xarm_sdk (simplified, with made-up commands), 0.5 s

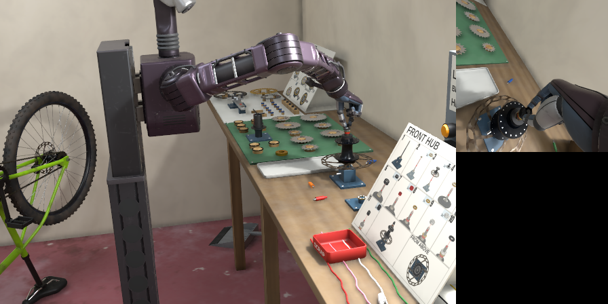R 565 -86 191, 0 0 -100, 91 42 -1, 2, tips 12 29 104, 13 51 105, 6 37 59, -8 33 53, -18 33 47. Base. Camera -22 -1746 673, 12 94 -30, 99 -15 -6
arm.set_servo_cartesian([565.4, -85.9, 191.3, -179.7, 0.0, 114.8])
arm.set_gripper_position(26)
arm.move_thumb(11.8, 28.9, 104.1)
arm.move_index(13.3, 50.9, 105.3)
arm.move_middle(5.5, 37.0, 58.8)
arm.move_ring(-8.3, 33.4, 52.8)
arm.move_little(-17.9, 33.2, 47.4)
base.move(0.0, 0.0, 0.0)

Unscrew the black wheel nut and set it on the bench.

arm.set_servo_cartesian([565.8, -85.6, 192.9, -180.1, -0.3, 158.7])
arm.set_gripper_position(0)
arm.move_thumb(14.3, 44.5, 98.2)
arm.move_index(16.1, 34.5, 99.2)
arm.move_middle(5.6, 37.1, 54.3)
arm.move_ring(-8.2, 33.4, 48.9)
arm.move_little(-17.4, 33.8, 43.6)
base.move(0.1, 0.0, 0.0)
